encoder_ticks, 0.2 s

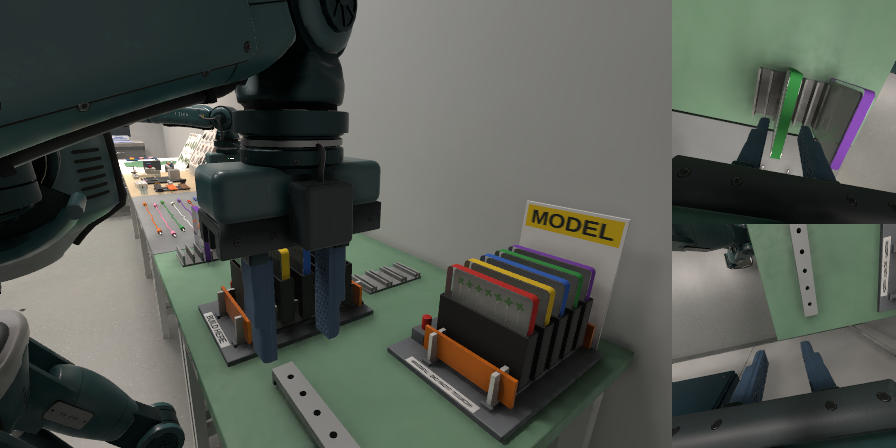R joints 93 105 -71 129 -76 108 -65, 251 -427 213, 0 0 -100, 100 1 0, 40. L joints 119 64 -118 109 -78 85 -48, 423 313 159, 0 0 -100, -100 0 0, 35. Torso joints 348. Base. Camera 154 -623 358, 53 80 -28, 84 -55 1
3108,3246,1243,3517,1178,3272,1313,40,3405,2773,707,3292,1158,3014,1503,35,348,0,0,2048

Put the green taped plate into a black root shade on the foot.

3108,3246,1243,3517,1178,3272,1313,40,3386,2775,702,3295,1142,2994,1506,35,348,0,0,2048
